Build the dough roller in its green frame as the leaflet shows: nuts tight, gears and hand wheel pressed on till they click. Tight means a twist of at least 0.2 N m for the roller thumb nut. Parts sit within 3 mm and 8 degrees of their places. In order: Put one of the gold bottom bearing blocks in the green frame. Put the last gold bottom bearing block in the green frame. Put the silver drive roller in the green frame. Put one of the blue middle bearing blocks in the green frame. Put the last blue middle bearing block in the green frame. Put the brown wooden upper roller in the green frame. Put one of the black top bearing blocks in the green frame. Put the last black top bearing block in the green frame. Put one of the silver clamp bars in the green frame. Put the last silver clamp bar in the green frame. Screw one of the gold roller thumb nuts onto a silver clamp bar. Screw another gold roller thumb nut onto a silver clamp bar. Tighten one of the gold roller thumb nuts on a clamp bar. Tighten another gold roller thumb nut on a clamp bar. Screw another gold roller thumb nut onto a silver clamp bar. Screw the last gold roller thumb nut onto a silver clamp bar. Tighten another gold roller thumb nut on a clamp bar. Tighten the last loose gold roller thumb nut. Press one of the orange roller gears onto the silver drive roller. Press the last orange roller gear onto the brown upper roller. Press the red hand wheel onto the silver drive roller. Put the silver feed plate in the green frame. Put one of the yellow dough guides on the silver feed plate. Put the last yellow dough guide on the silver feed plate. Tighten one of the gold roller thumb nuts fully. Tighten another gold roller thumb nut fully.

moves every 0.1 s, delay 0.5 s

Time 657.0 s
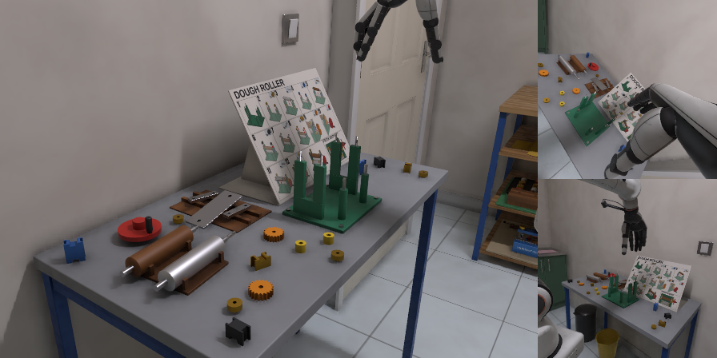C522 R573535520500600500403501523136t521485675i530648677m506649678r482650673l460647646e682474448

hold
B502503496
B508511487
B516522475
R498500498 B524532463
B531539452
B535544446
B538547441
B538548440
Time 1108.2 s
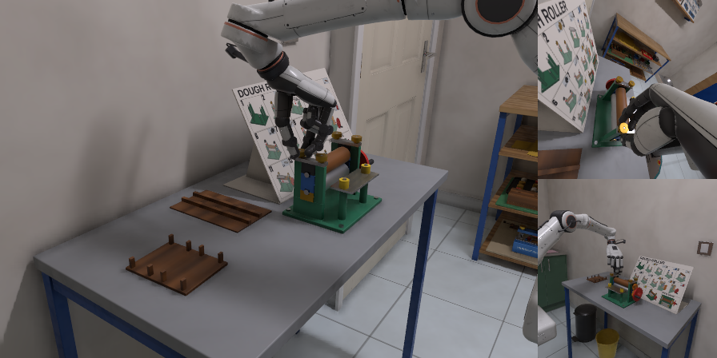C522 R519583497501600500589500545015t513548675i535587679m507581676r486561579l469559572e586504439

Rm501500500r500500505l500500504
Rm500498500r500500503l500500502
R501495500r500500503l500500502
R502489500
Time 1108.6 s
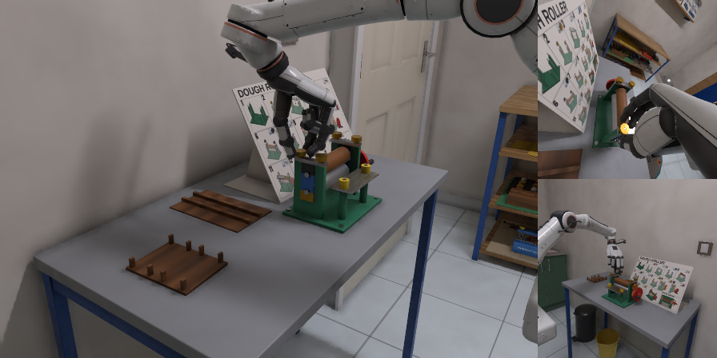C522 R519583498501600500589500546030t520540676i534592678m508591677r486559584l469557577e586504440

R505480498r500499502l501499502
R510471494
R514465490
R517464489
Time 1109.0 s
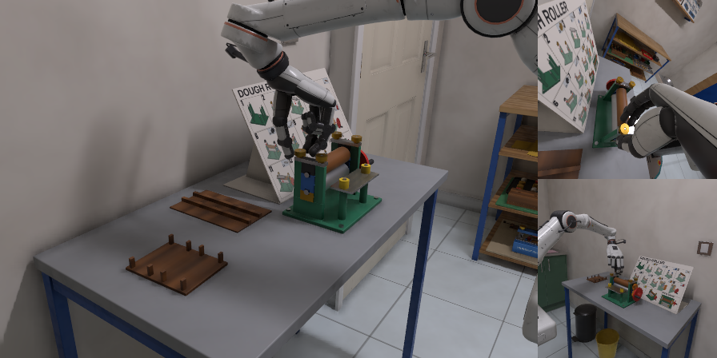C522 R519583497501600500589500546031t522540677i534592678m509592678r486558591l469557582e586504439

R516469490
R512477493
R508486496
R504494498
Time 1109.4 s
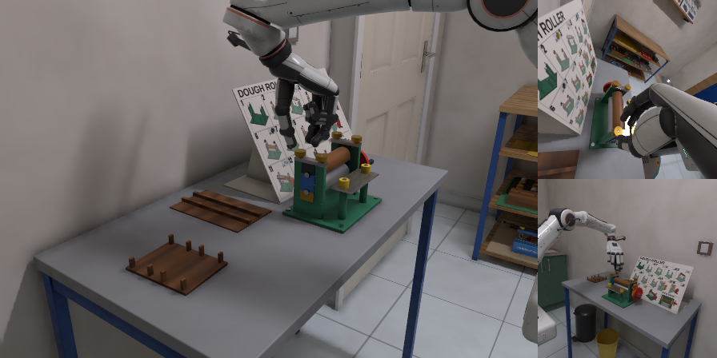C522 R521573496500600500589500546030t522540677i534592678m509592678r486557593l470555584e591499437

hold
hold
hold
hold
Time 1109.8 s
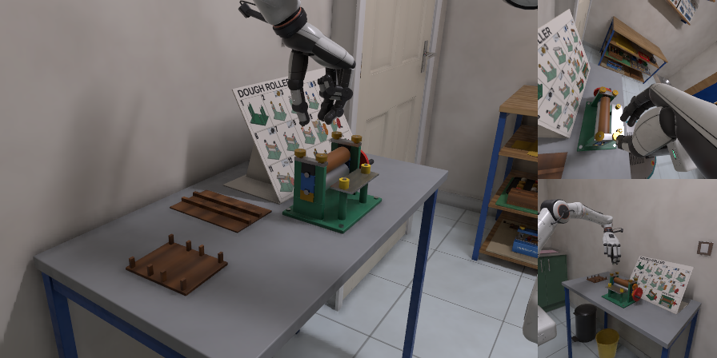C522 R526561492500600500589500546030t521540677i534592678m509592678r486557593l470555585e596494435

hold
hold
hold
hold
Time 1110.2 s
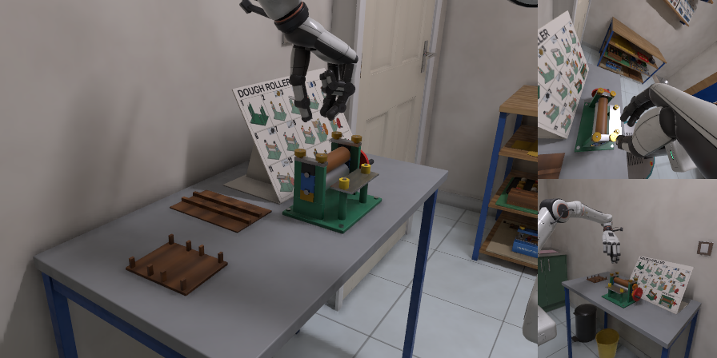C522 R527560492500600500589500546030t521540677i534592678m509592678r486557593l470555585e596494435

hold
hold
hold
hold
